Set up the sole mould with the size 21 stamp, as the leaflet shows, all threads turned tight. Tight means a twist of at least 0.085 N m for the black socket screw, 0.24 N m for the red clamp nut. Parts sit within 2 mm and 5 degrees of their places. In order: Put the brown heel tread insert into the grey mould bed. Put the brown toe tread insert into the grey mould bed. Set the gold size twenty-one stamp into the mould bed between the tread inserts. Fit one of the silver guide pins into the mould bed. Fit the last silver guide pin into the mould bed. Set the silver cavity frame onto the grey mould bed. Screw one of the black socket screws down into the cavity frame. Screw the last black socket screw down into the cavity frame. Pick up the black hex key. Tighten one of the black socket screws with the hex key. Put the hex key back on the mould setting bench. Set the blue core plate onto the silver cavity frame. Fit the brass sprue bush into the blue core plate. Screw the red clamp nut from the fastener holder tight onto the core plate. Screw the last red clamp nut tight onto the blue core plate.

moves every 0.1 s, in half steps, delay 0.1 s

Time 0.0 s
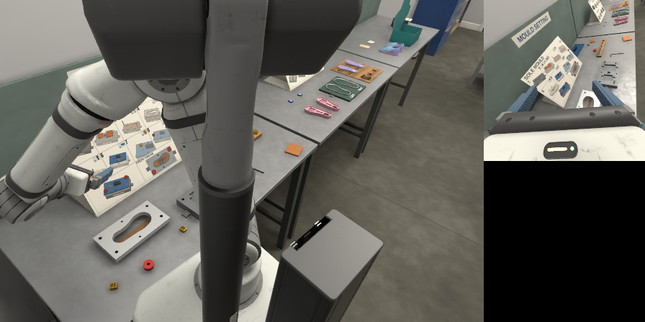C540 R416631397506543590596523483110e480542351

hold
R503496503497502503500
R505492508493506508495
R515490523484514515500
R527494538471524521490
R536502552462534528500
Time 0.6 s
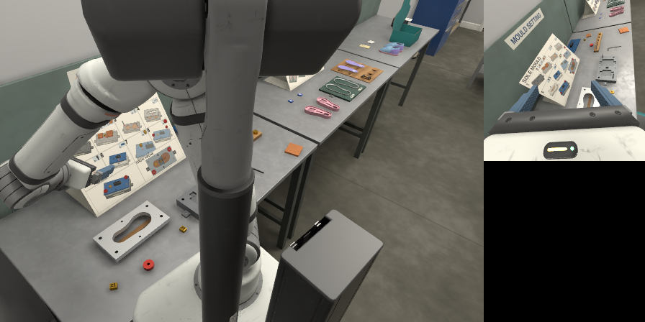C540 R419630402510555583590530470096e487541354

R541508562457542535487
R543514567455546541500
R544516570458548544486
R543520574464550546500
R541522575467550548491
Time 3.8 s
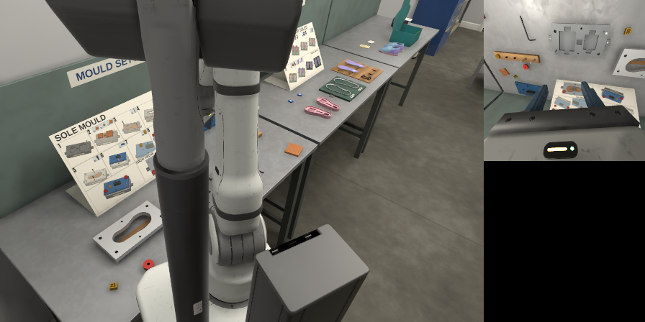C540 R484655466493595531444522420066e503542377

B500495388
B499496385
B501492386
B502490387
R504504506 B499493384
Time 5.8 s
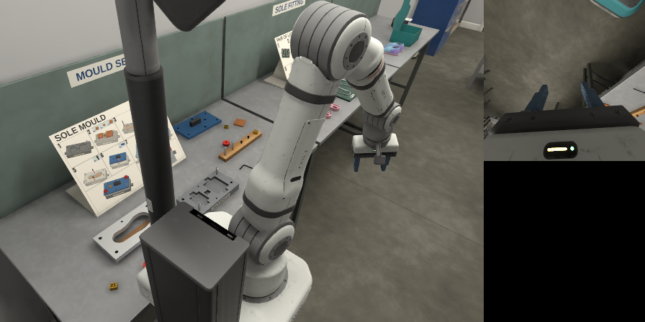C540 R606655430525595520404522515066e536542372

B497476461
R497498501500498500500 B498476468
R498498499500500500500 B500500500
hold
R502502501
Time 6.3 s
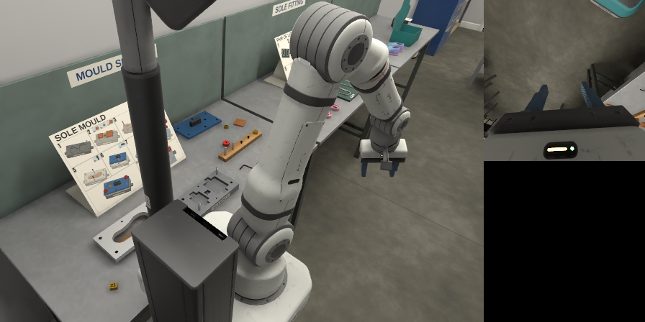C540 R610655426525595519404522518066e537542372

hold
hold
hold
hold
hold
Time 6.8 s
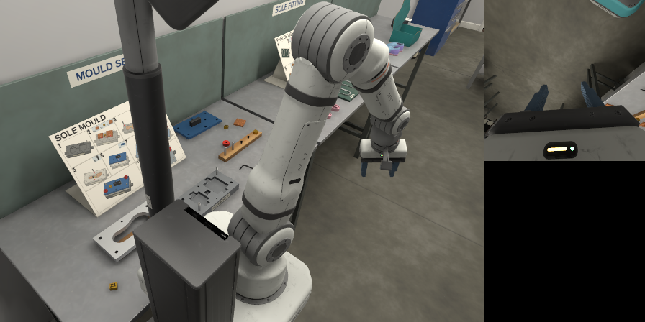C540 R610655426525595519404522518066e537542372

hold
hold
B500500500
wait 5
B499500500
B496500500
B495500500
B495500500
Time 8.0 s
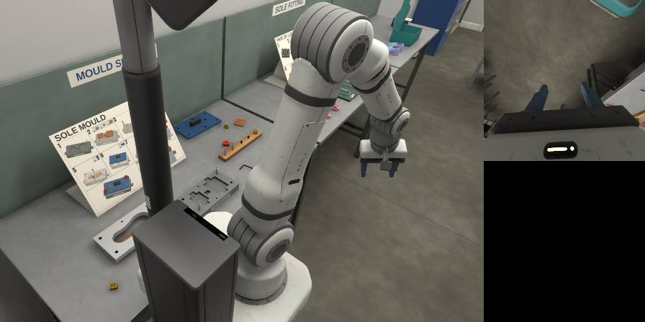C540 R609655425525595519404522518066e536542371

B501500500
B507500501
B515500504
B524500507
B534500512
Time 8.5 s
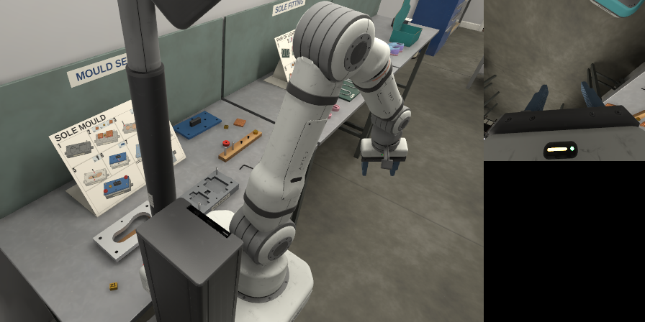C540 R614655431525595519404522518066e540542375

B540501517
B543501521
B542502521
B537502520
B530503517
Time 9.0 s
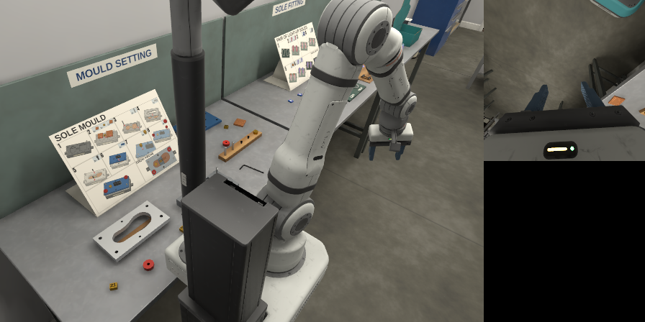C540 R623655450524595520403522514066e552542392

B520503511
hold
B505504498
B510504494
B517504487
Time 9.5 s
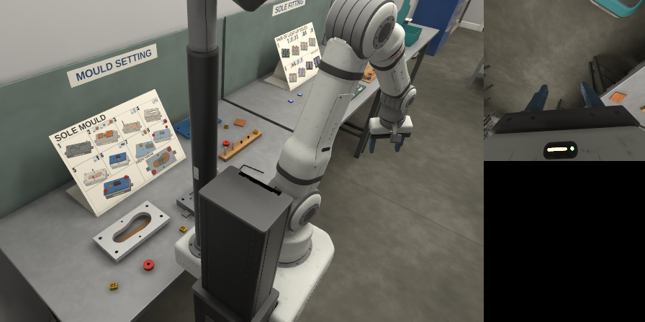C540 R625655457524595521403522512066e556542398

B523504478
B529503468
B534502457
R504502500 B539501448
B544500441
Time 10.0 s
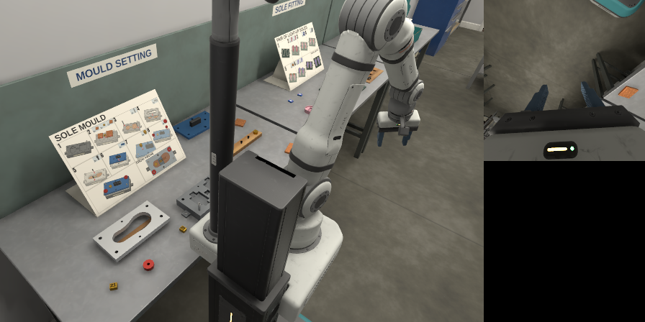C540 R639655467524595520404522516066e567542410

B547498436
B550497434
B552495434
B554494436
B553493438
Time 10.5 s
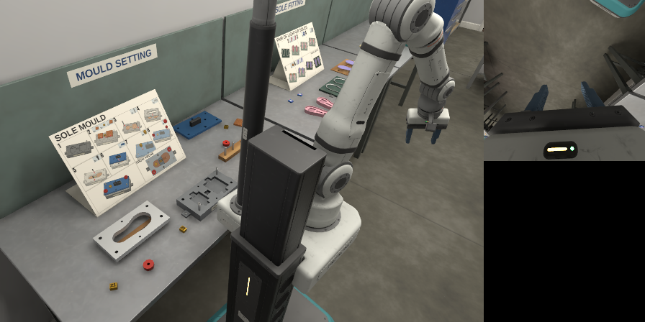C540 R667655471527595516407522529066e588542426

B551492442
B549491448
B547490458
B543490467
B538490477
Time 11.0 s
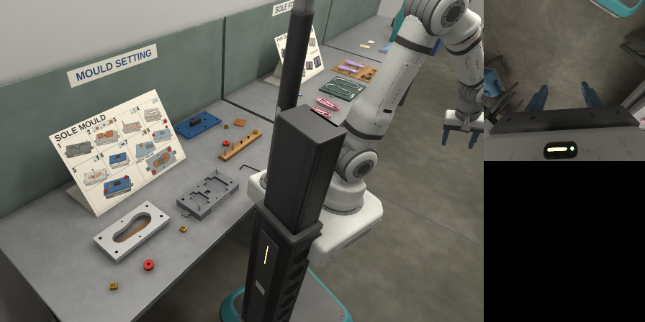C540 R697656468529595511414521546066e611542438

B533489487
R497500501 B528488493
B522488497
R497498501 B516487502
B510487506
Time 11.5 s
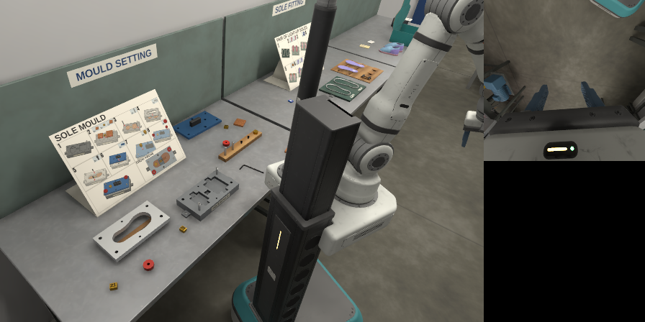C540 R710656468530595509417521551066e622542443

B505487509
B503487513
R500500500 B503487517
B504487523
B504487532
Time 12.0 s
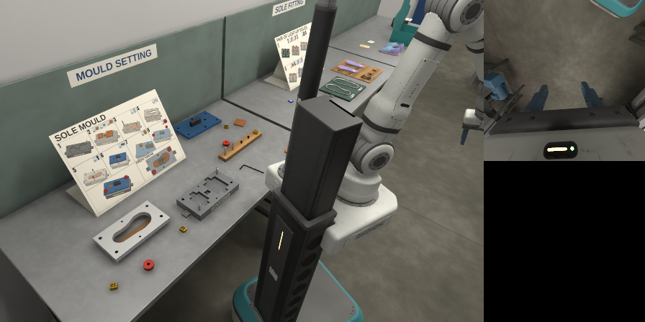C540 R709655471530595510415522549066e622542444

B504487542
B504488551
R499500502 B504488558
B504488566
B504488573
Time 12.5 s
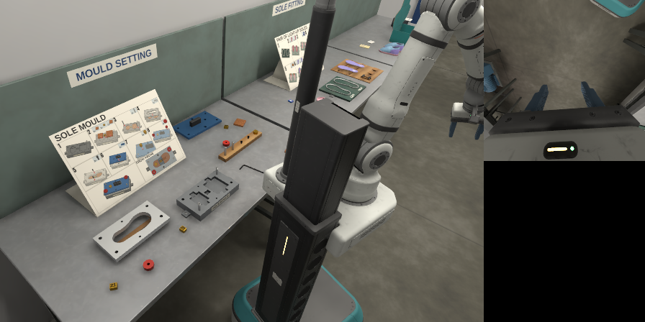C540 R702655488528595514409522536066e620542447

B504489580
R497500501 B504489587
B503490594
B503490601
B504491607
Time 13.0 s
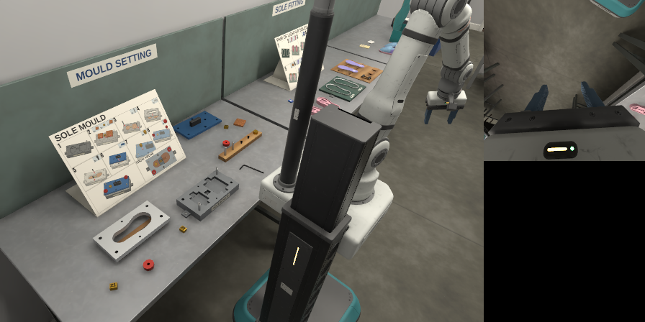C540 R688655508525595519404522517066e615542453

R500500504500498500500 B504492612
B503491617
B502492619
R499500497 B502495621
B501495624
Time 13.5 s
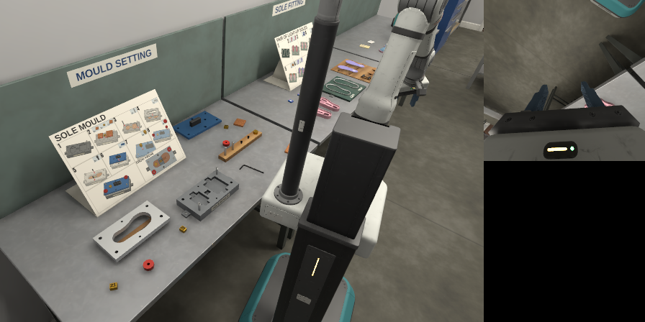C540 R661655534518595526403522488066e608542459

R501500498 B499495627
B501500624
B503501623
B500497620
B500500618
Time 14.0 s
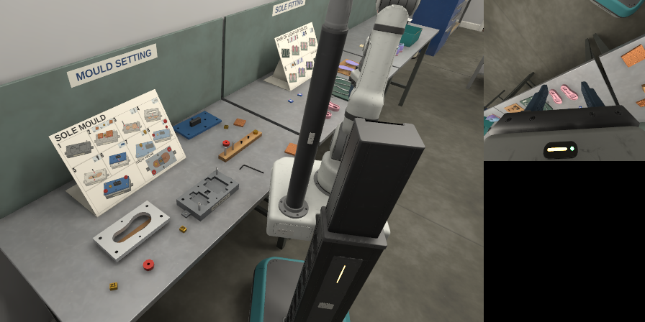C540 R623656550508595530413522456066e599542463

B502505610
B501502610
B499501608
B502507596
B501506594
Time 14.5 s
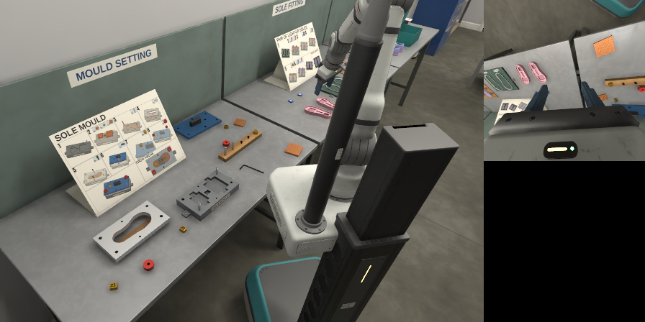C540 R584655555499595531430522432066e587542464

B499503592
B501508584
B501510576
B499507571
R516496497 B500509568
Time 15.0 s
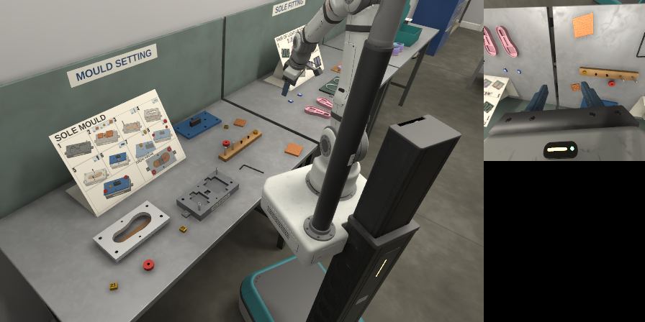C540 R555655550491595530450522416066e580542463

B501512556
B498510549
B497510544
B497512536
R493502502500502500500 B496512531
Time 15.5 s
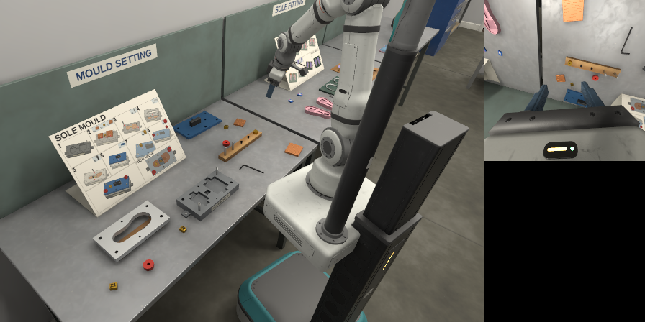C540 R538655545487595529462522410066e575542462

B496512526
B497513519
R498500499
hold
R506498500
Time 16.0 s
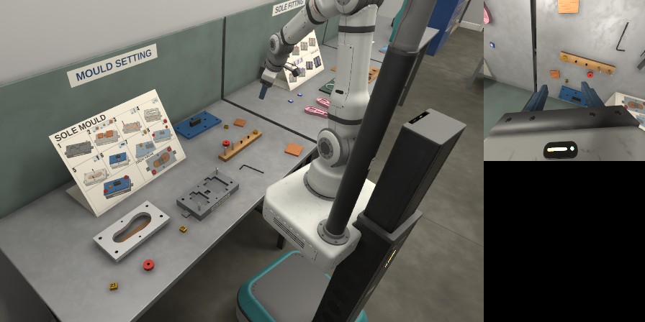C540 R533656543486595528464522409066e574542461

hold
hold
hold
hold
hold
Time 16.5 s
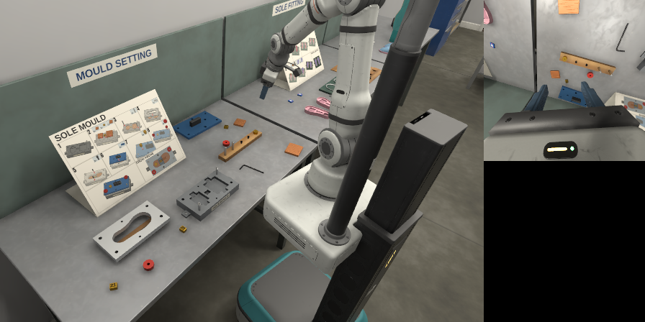C540 R534655543486595528465522409066e574542461

hold
B500500500
R500510500e500510500
R499528502e500526500
R501542498e499540502
R501548498e499544504
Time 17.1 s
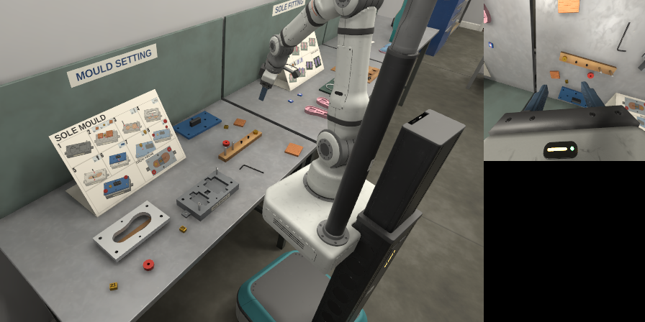C540 R534660543486595528465522409066e574547462

R499550502e498544506
R499544502e499542502
R501530498e503540492
R501514498e503526491
hold
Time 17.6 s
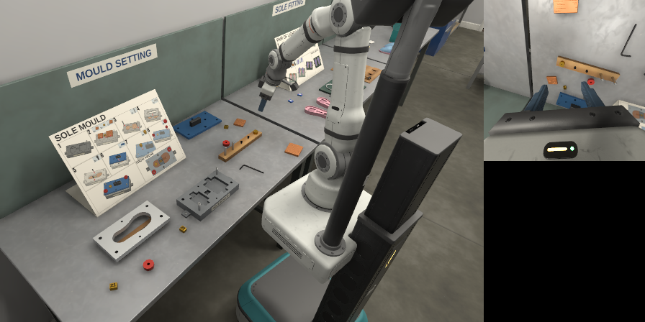C540 R534671543486595528465521409066e574557461

hold
hold
hold
R494502511498500499500
R487506523
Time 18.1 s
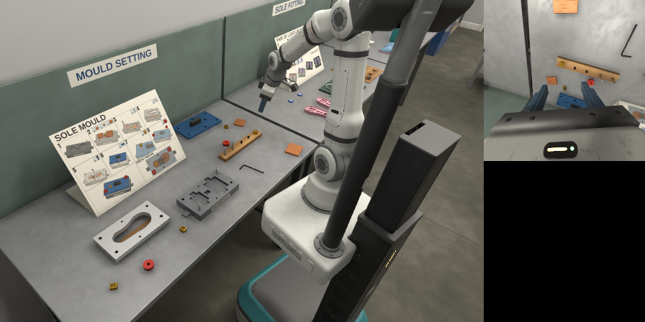C540 R534670543486595528465521409066e573557462

R473516543
R462528563502498501500
R452542583506498502500
R446552593
R446558593
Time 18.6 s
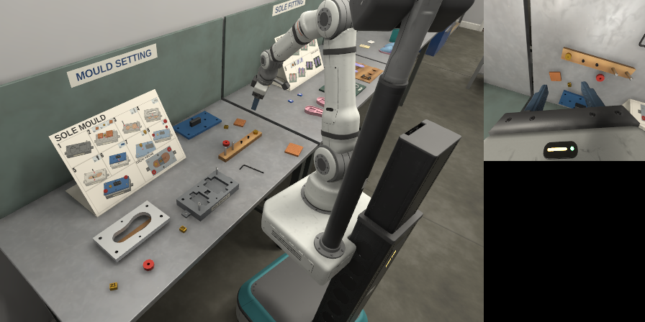C540 R525678559485595529465522409066e564564480

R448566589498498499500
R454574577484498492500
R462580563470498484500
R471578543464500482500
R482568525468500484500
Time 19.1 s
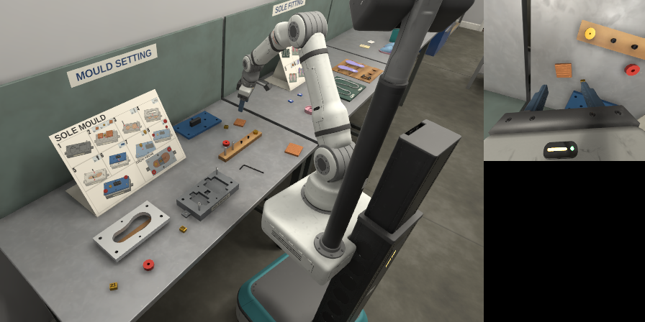C540 R512699580494599510468508406066e550586507

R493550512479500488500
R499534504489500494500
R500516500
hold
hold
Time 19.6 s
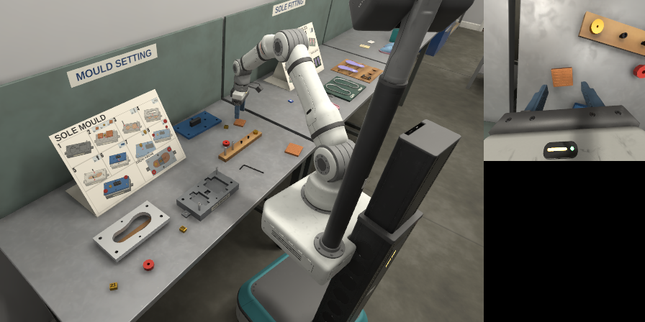C540 R511707582500600500468500405066e546596514

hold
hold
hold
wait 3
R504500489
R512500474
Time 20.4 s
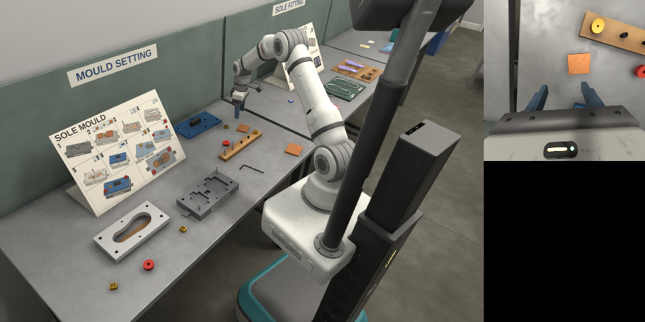C540 R511707581500600500468500405066e546595513

R519506456500502500500
R523516444
R519522456500502500500
R512522474
R506514489
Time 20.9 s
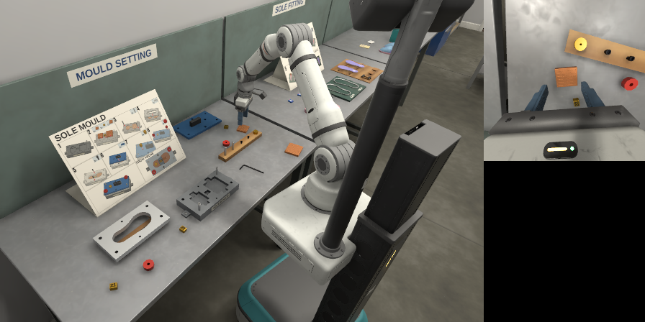C540 R516710571500600500466500406066e548590509

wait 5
R500500500
hold
hold
hold
R500508500
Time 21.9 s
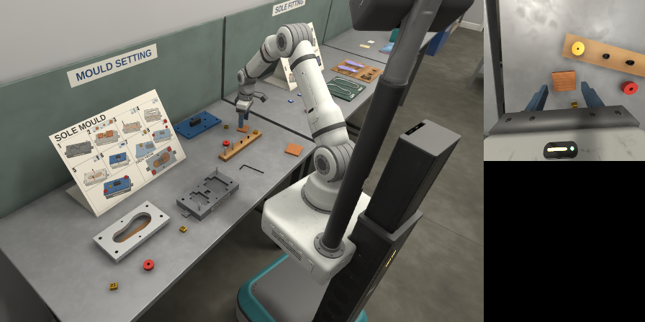C540 R516711570500600500466500406066e548590509

R500518500
R500528500
R500532500
R500528500
R500518500
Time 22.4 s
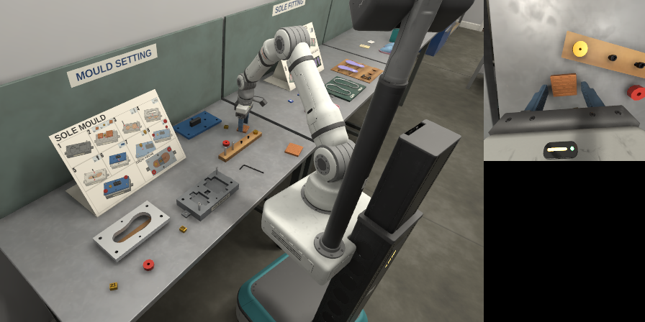C540 R516719570500600500466500406066e546594512

R500506500
hold
R500500500500500500460
R500500500500500500460
R500500500500500500460
hold
R500500500500500500460
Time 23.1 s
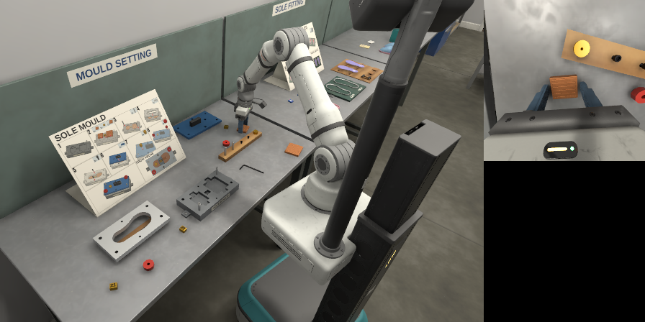C540 R516719570500600500466500406052e546594512

R500500500500500500490
R500500500500500500490
R501500498500500500490
hold
hold
R500500500
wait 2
R500488500
R499472497502500501500
R494452483508496503500
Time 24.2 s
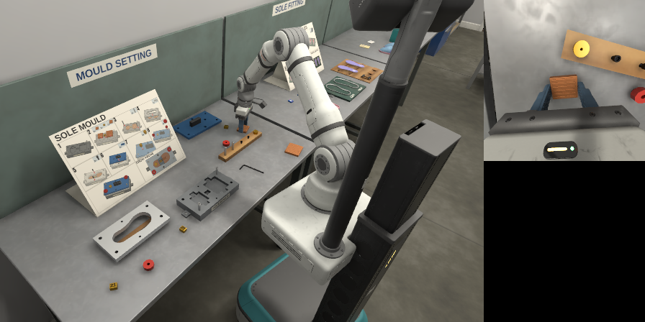C540 R516718570500600500466500406052e547593511

R487436465514492507500
R475432440521486512500
R467438417526482516500
R462448401524478515500
R461456394521474512500
